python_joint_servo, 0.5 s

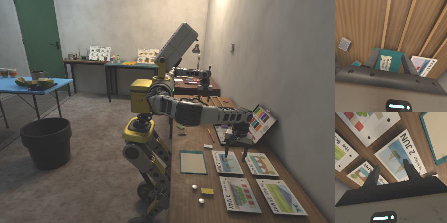R joints 115 63 -122 105 -82 78 -32, 427 -320 73, 0 0 -100, -94 34 0, 65. L joints 81 89 -77 117 92 -93 -60, 337 402 97, 1 0 -100, 100 4 1, 60. Torso joints 312. Base. Camera 164 -1102 596, -7 92 -38, 100 9 4
right.servo_j([2.000, 1.097, -2.126, 1.831, -1.424, 1.356, -0.561])
right.gripper.move(0.065)
left.servo_j([1.413, 1.559, -1.343, 2.049, 1.599, -1.629, -1.044])
left.gripper.move(0.060)
torso.move(0.312)
base.move(0.000, 0.000, 0.000)

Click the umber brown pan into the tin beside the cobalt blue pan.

right.servo_j([2.047, 1.418, -2.115, 1.777, -1.521, 1.490, -0.737])
left.servo_j([1.413, 1.559, -1.343, 2.049, 1.598, -1.630, -1.043])
